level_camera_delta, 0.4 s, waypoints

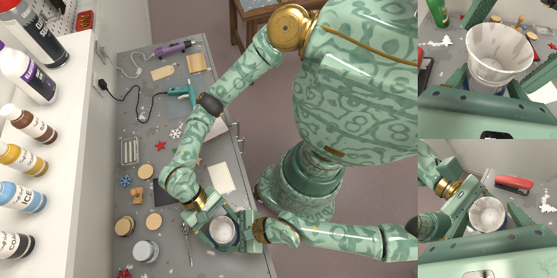R -47 684 83, 47 74 -48, -71 -1 -70, 86. L -49 759 86, -85 53 3, 5 1 100, 79. Camera 833, -11 87 48, 99 12 0

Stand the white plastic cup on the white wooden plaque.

R500500500499500499481 L500500500500500500494
